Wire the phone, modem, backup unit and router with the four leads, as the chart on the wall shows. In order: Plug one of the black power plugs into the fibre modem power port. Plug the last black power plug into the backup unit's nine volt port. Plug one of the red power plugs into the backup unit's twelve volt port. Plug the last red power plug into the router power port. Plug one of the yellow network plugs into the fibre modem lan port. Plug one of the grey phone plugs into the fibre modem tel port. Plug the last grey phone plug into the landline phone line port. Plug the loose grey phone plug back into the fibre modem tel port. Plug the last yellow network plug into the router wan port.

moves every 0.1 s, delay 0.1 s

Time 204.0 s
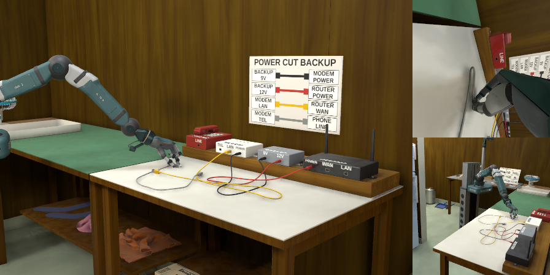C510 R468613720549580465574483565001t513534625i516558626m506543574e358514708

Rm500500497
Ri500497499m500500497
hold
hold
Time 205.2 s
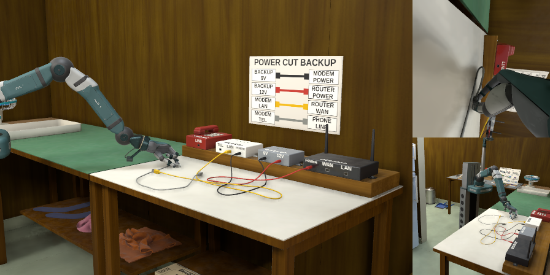C510 R467613720567562460562482576001t514534624i516557625m507544570e359516709

Rt501506498i501495498m500500498
R500500500t501507498i501494498m500500497
R500498500i501494498m500500497
R500495500m500500497
R500490500m500500497
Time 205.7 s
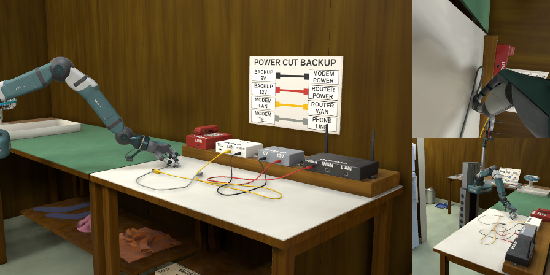C510 R467613720567562460562482576000t514535624i516557625m507544567e358515709

R500485500
R501477500m500501498
R500472500
R500473499
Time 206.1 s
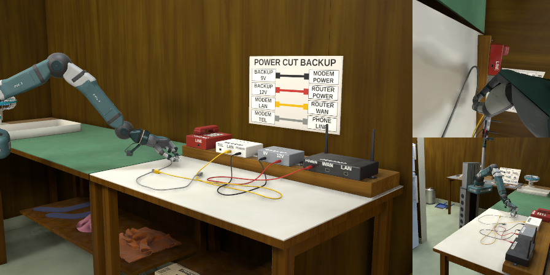C510 R467604720567562460562482576001t514535624i516557625m507545564e355510709

R500479499
R501489500
R500496500
hold
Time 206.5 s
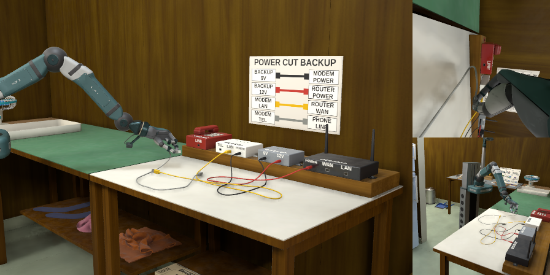C510 R467598720567562460562482576001t514535624i516557625m507545564e353506708

hold
hold
R501501502494497501500
R501501505487493501500
R501502508481490501500
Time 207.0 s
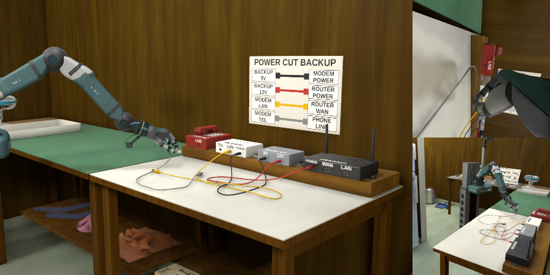C510 R468599721569559457559489580001t514535624i516557625m507545564e353506709

R501502509478488501500
R501503510475486501500
R501503511473484501500
R500503511472483501500t500508498i501492498
